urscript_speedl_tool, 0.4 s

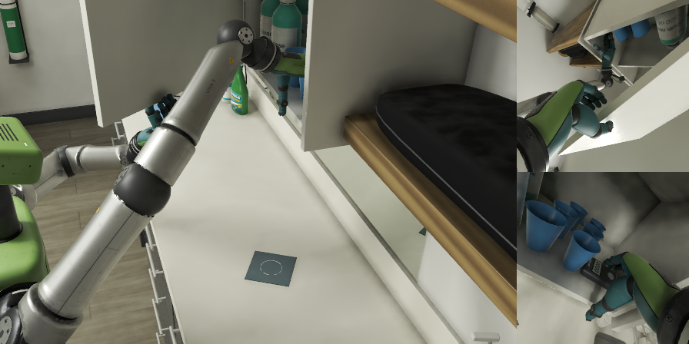R 110 534 1136, 29 95 11, 91 -31 29, 96, tips 15 -12 123, 21 106 124, 4 106 125, -13 107 122, -28 104 102. L -220 584 1244, -6 -100 -8, -83 1 55, 38, tips 15 -20 124, 21 -73 125, 4 -73 125, -12 -74 122, -27 -76 109. Camera 2072, 1 53 85, 100 -1 0

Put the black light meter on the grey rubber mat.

speedl(in_tool([0.001, 0.000, 0.006, 0.00, 0.00, 0.00]), a=5) # right
rq_move(0) # right
set_thumb([0.000, 0.000, 0.000]) # right
set_index([0.000, 0.000, 0.000]) # right
set_middle([0.000, 0.000, 0.000]) # right
set_ring([0.000, 0.000, 0.000]) # right
set_little([0.000, 0.000, 0.000]) # right
speedl(in_tool([0.000, 0.000, 0.000, 0.00, 0.00, 0.00]), a=5) # left
rq_move(155) # left
set_thumb([0.000, 0.000, 0.000]) # left
set_index([0.000, 0.000, 0.000]) # left
set_middle([0.000, 0.000, 0.000]) # left
set_ring([0.000, 0.000, 0.000]) # left
set_little([0.000, 0.000, 0.000]) # left
